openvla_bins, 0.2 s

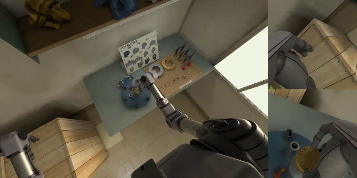R 16 4 858, -1 41 91, -100 2 -2, 29, tips 16 16 111, 23 75 110, 5 45 62, -12 43 56, -28 40 50. L -577 346 564, 10 83 55, 56 41 -72, 96, tips 15 12 123, 26 -105 124, 5 -106 125, -16 -106 122, -40 -102 103. Base. Camera 943, 0 -36 -93

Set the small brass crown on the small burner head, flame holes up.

129 132 140 123 130 127 37 128 128 128 128 128 128 128 128 128 128 128 128 128 128 128 128 128 128 128 128 128 255 128 128 128 128 128 128 128 128 128 128 128 128 128 128 128 128 128 128
